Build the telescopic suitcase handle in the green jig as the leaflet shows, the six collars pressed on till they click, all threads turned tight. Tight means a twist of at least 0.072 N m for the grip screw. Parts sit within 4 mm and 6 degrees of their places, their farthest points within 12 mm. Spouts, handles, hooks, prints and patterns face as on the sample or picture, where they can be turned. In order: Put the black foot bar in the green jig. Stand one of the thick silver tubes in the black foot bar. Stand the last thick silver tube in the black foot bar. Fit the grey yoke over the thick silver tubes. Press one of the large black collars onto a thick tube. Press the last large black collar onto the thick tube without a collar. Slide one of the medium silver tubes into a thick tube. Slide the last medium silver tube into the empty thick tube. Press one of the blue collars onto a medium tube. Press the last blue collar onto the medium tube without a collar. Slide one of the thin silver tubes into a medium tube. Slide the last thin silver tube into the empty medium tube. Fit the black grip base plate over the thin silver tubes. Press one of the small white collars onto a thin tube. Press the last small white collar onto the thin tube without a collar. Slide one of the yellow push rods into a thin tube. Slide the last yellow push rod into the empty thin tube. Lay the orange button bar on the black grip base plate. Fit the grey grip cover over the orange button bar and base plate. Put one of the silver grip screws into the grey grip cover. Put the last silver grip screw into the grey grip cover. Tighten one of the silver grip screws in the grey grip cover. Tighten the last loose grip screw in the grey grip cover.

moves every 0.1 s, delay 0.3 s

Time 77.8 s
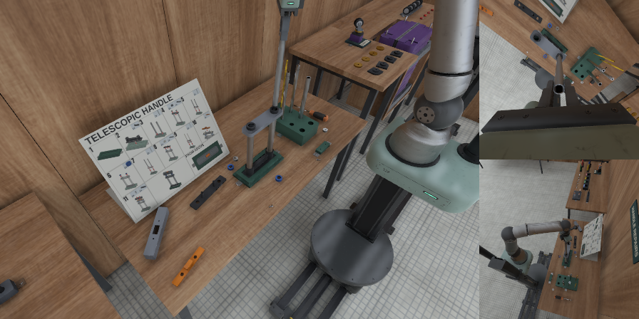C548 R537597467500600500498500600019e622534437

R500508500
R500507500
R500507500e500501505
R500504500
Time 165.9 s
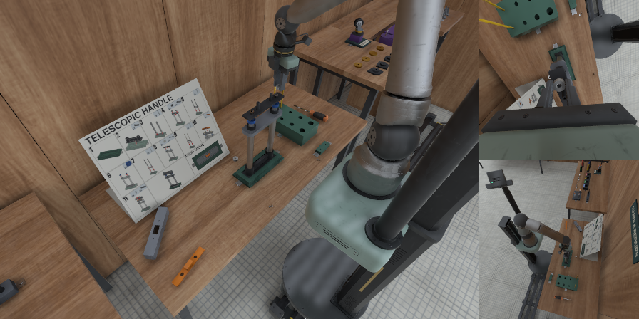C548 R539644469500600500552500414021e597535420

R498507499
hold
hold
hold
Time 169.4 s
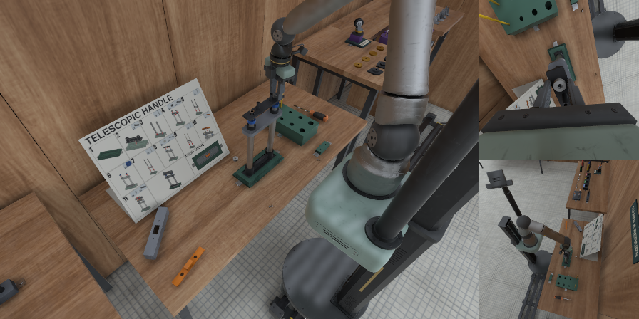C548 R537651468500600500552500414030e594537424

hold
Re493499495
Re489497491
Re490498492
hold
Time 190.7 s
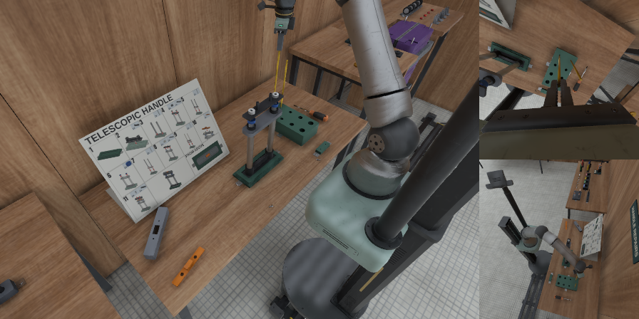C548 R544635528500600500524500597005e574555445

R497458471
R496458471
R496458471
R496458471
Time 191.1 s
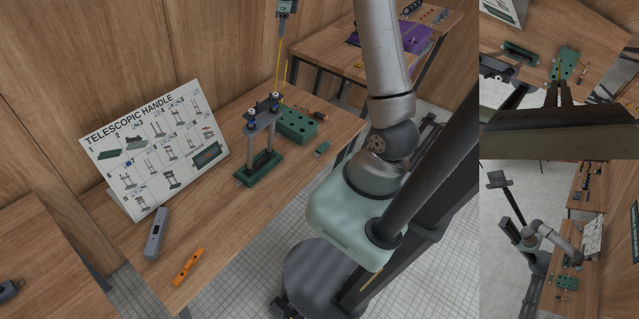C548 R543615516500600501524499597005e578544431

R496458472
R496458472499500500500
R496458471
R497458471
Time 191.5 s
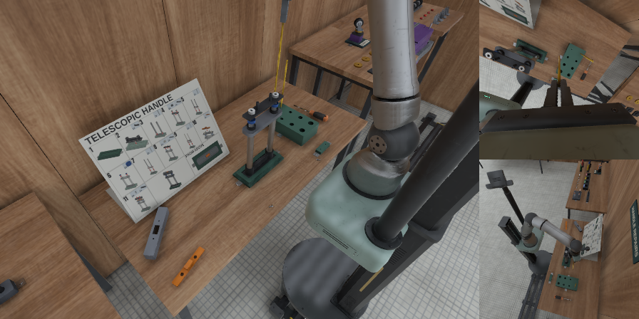C548 R541598505500600501524499597005e580539423

R497459471
R496462468
R495468464
R494479459
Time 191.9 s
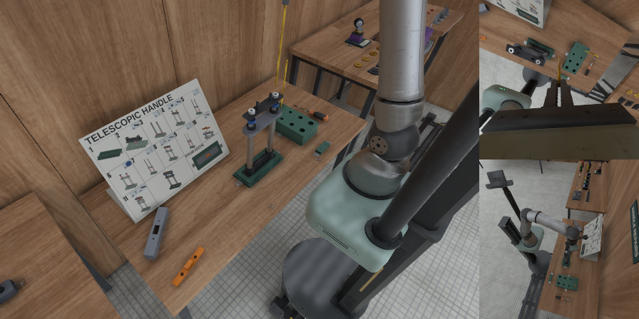C548 R540578491500600500524500597005e584534412

R495493458
R496505469
R498512483
R499510494
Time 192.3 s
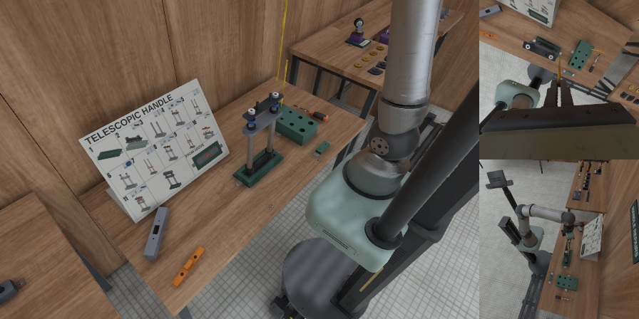C548 R538566476500600500524500597005e587531404

hold
R500500500
hold
hold
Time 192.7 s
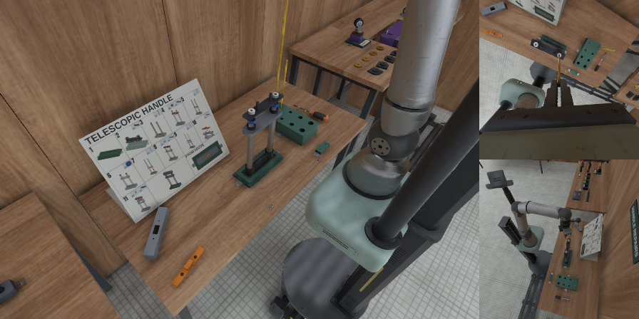C548 R537569467500600500524500597005e591529397

hold
R500502501
R499504501
R499505501
R499505500
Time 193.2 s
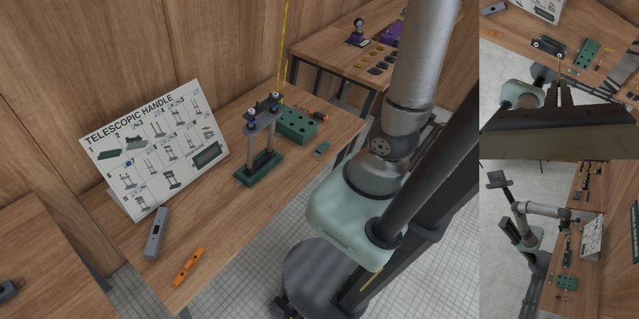C548 R537569467500600500524500597005e591529397

R499505500
R500506500
R500506500
R500505500
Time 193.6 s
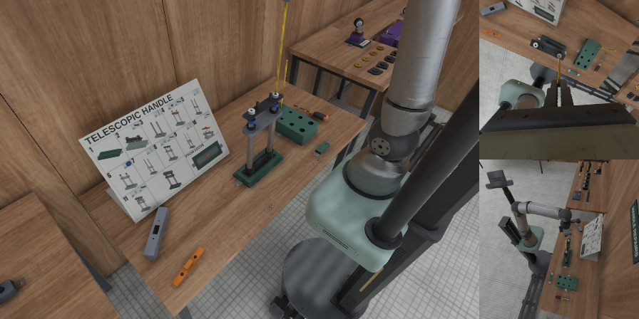C548 R537571467500600500524500597005e591529397

R500505500
R500506500
R500506500
R500505500
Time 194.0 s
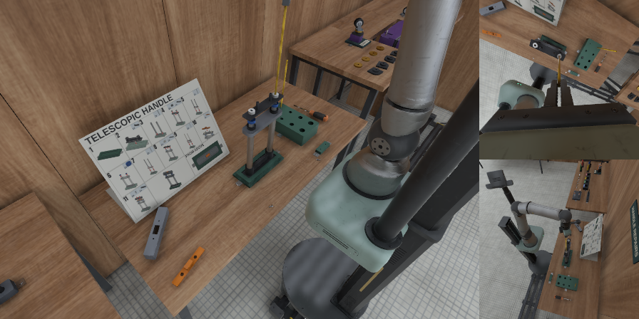C548 R537574467500600500524500597005e591529397

hold
hold
hold
R500511500
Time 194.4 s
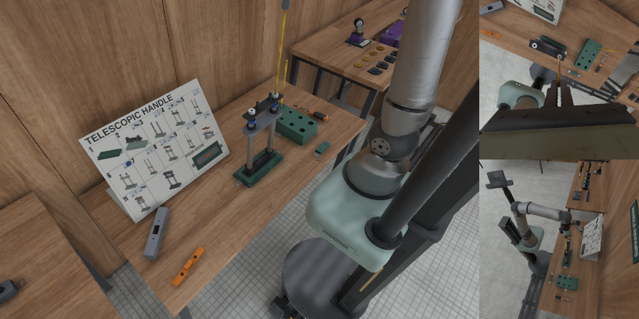C548 R536576467500600500524500597005e591529396

R500524500
R500535500
R500541500
R500545500
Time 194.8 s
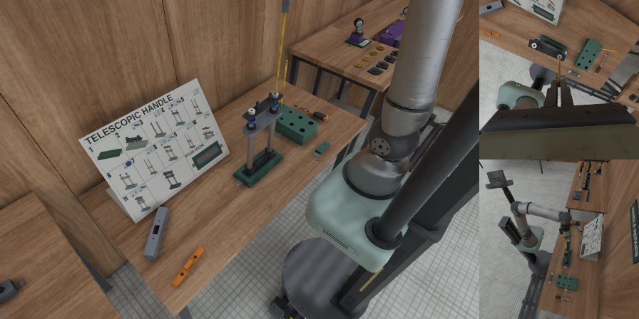C548 R537580467500600500524500597005e592529396

R500545500
R500545500
R500545500
R500545500
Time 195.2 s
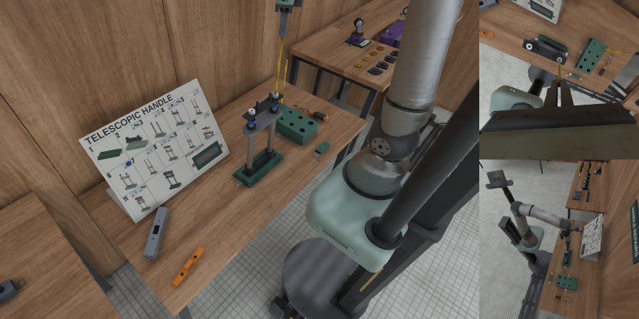C548 R537598468500600500524500597005e592529396

R500544500
R500544500
R500544500
R500544500
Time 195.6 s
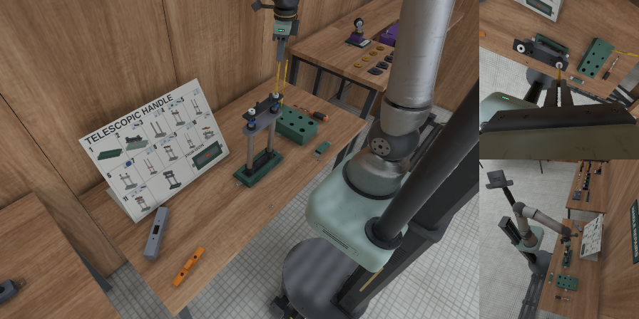C548 R536621468500600500524500597005e588530400

R500541500
R500532500
R500523500
R500517500
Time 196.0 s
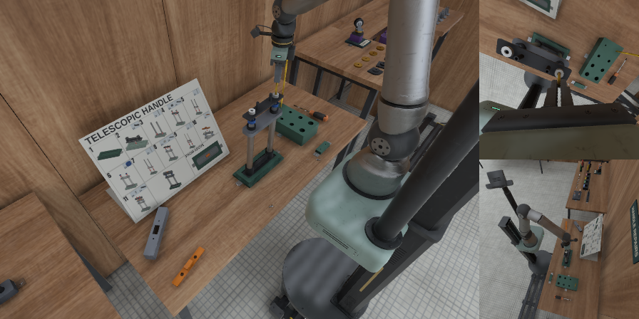C548 R536638468500600500524500597005e584532405

R500514500
R501508500
hold
R500500500
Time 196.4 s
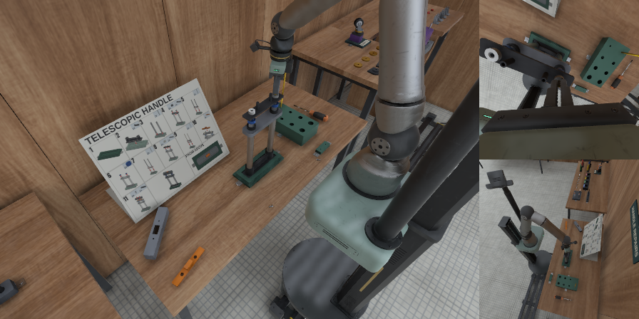C548 R536648468500600500524500597005e581534410

hold
R500500500500500499510
R500500500500500500509
hold
R500500500500500500500
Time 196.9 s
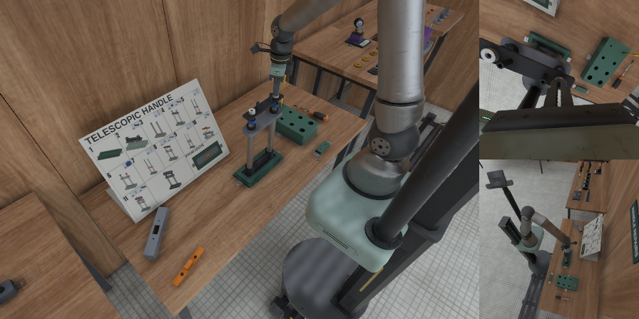C548 R536649468500600500524500597005e580534411

hold
hold
hold
hold
R500490500
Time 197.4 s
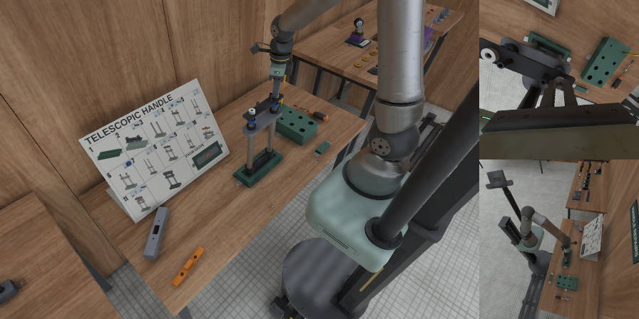C548 R536649468500600500524500597014e580534411

R500480500
R500477499
R500480499
R500488500
hold
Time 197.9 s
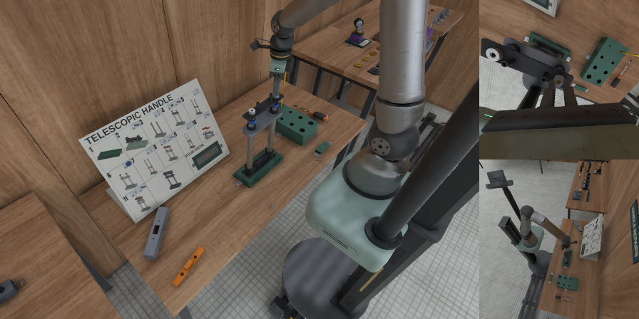C548 R536645468500600500524500597014e581533409

R500500500
R500500500
R501500502500500500513
R503501511
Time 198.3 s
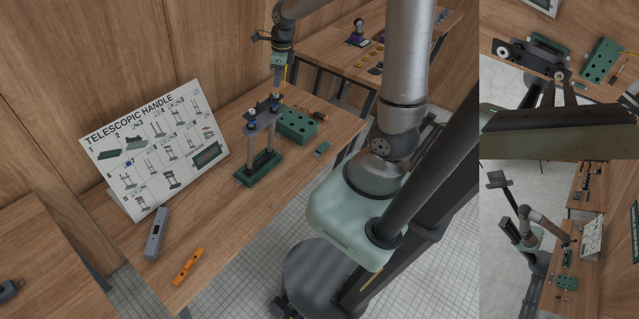C548 R537639468500600500524500597014e583532407

R506502522
R509502535
R512503544
R514504550
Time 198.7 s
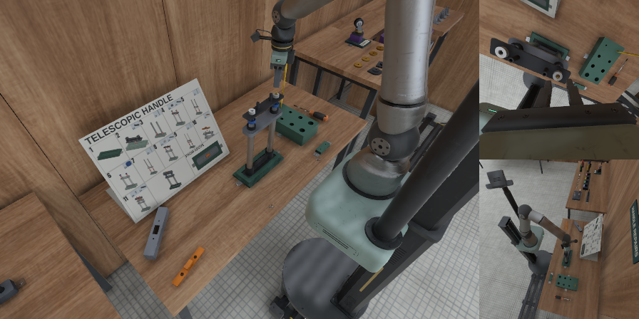C548 R537639469500600500524500597027e583533408

R514504551
R513503551
R514503551
R514504552
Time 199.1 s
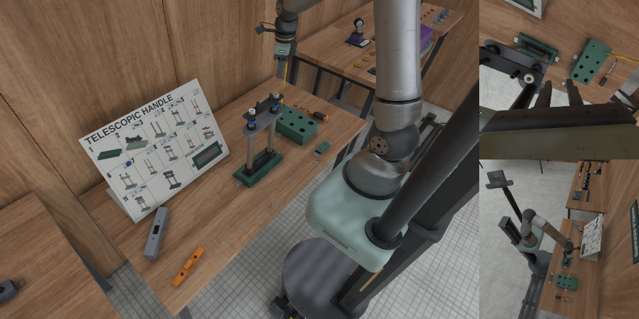C548 R542640487500600500524500597027e580537419

R514504552
R514504551
R514503551
R513504550
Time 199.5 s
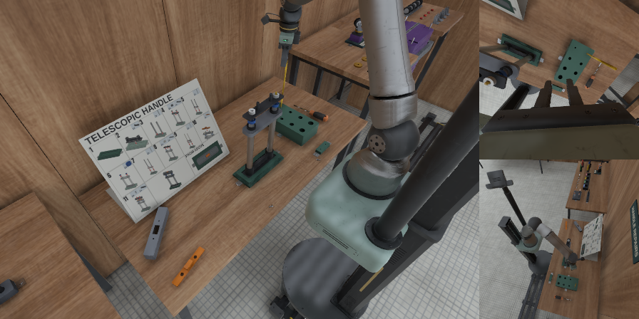C548 R549642513500600499524501597027e578548438

R512505546
R509509532
R505513518
R501510507
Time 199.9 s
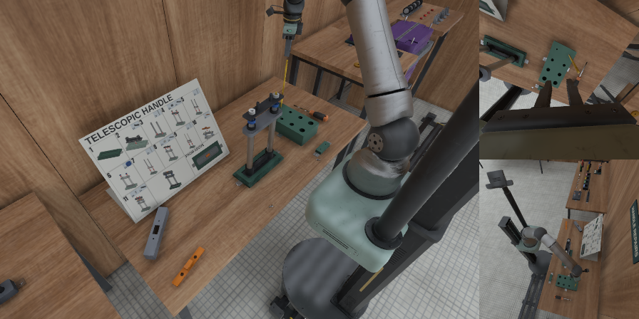C548 R554644535500600499524501597027e578563453

hold
hold
hold
hold
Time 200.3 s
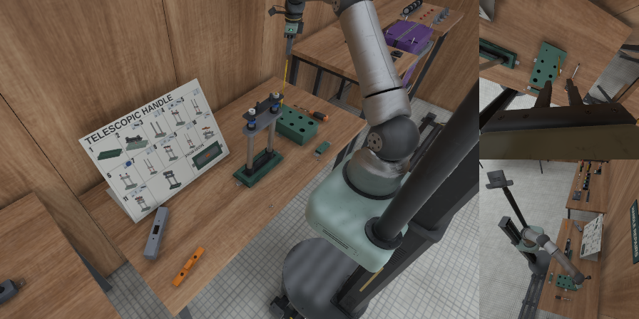C548 R556648542500600499524501597027e578568457

R500507499
R500514499
R499518499
R499518500
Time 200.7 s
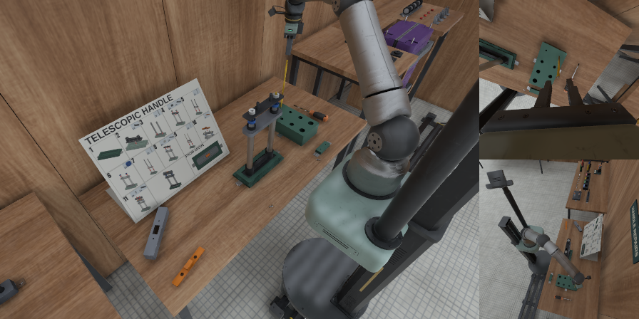C548 R556648542500600500524500597027e578567457

R499517499
R500513500
R500506500
R500502500
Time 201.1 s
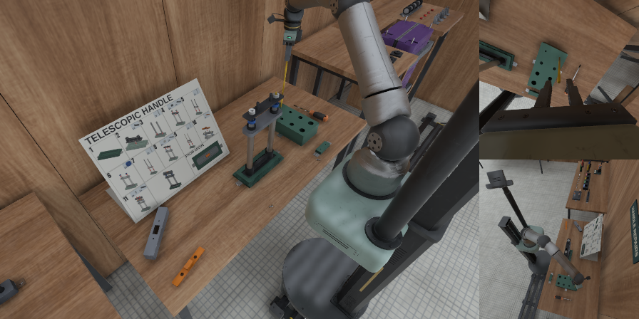C548 R556656542500600500524500597027e578569458

hold
hold
R500500500500500500473
hold
hold
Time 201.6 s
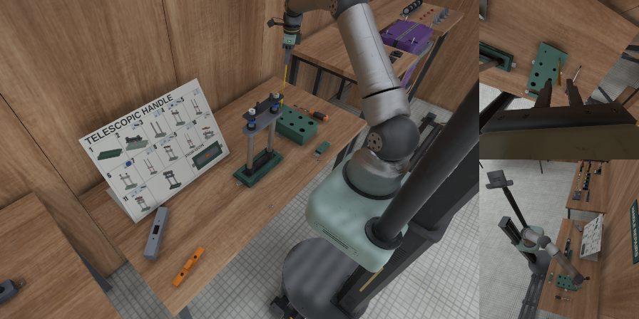C548 R556658542500600500524500597027e578570459

hold
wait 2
R500489500
R500477500
R500468500
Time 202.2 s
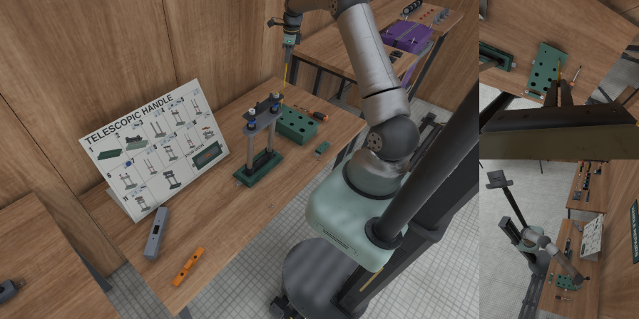C548 R556658542500600500524500597005e578570459

R500466500
R500465500
R499464498
R493465489
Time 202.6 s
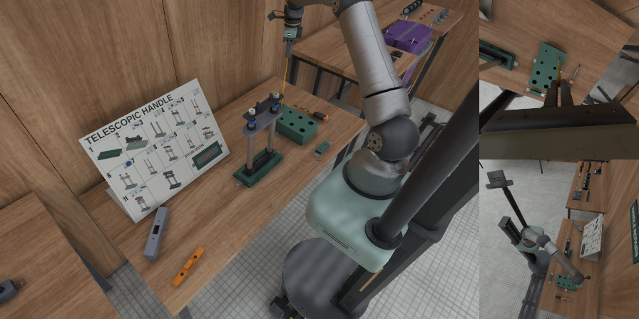C548 R556650542500600500524500597005e578567457

R486465479
R481468469
R477470464
R475471462
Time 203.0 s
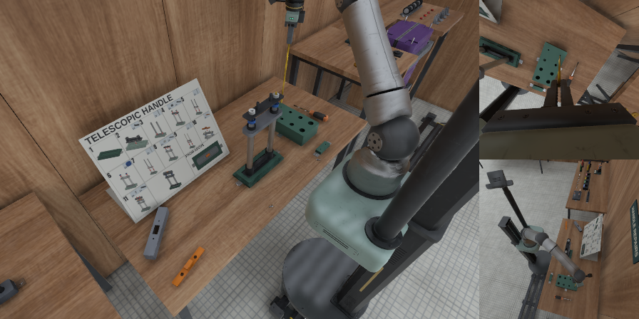C548 R555634540500600500524500597005e579562453

R475471461
R475472461
R475471461
R475471462
